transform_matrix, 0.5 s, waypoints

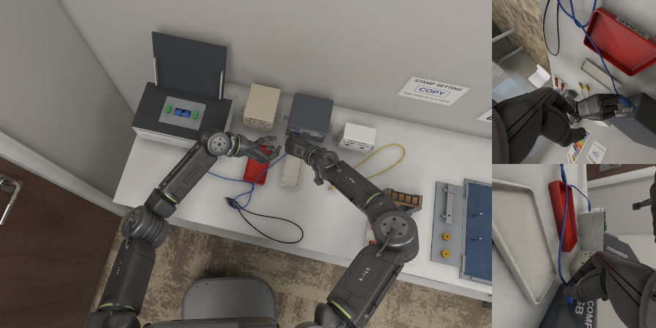R 648 -261 44, 66 -12 -74, 23 97 4, 0, tips 14 32 105, 14 46 106, 5 37 56, -8 34 51, -17 33 46. L 597 -186 172, 55 -81 -21, 78 41 47, 10, tips 13 -23 104, 13 -55 106, 5 -36 62, -8 -34 55, -18 -33 50. Base. Camera 218 -74 1159, 31 -2 -95, -4 -100 1
right matrix: -0.718 0.232 0.656 0.648 0.201 0.972 -0.124 -0.261 -0.666 0.043 -0.745 0.044; gripper: 0.000; thumb: 0.014 0.032 0.105; index: 0.014 0.046 0.106; middle: 0.005 0.037 0.056; ring: -0.008 0.034 0.051; little: -0.017 0.033 0.046
left matrix: 0.297 0.782 0.548 0.597 0.425 0.406 -0.809 -0.186 -0.855 0.473 -0.212 0.172; gripper: 0.010; thumb: 0.013 -0.023 0.104; index: 0.013 -0.055 0.106; middle: 0.005 -0.036 0.062; ring: -0.008 -0.034 0.055; little: -0.018 -0.033 0.050
base: 0.000 0.000 0.000

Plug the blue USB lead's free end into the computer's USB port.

right matrix: -0.717 0.233 0.657 0.660 0.201 0.972 -0.125 -0.268 -0.667 0.043 -0.744 0.044; thumb: 0.015 0.053 0.097; index: 0.018 0.024 0.097; middle: 0.005 0.038 0.053; ring: -0.009 0.035 0.048; little: -0.018 0.034 0.043
left matrix: 0.293 0.782 0.550 0.597 0.426 0.408 -0.808 -0.185 -0.856 0.471 -0.214 0.172; index: 0.012 -0.055 0.106; ring: -0.008 -0.034 0.054; little: -0.018 -0.033 0.049
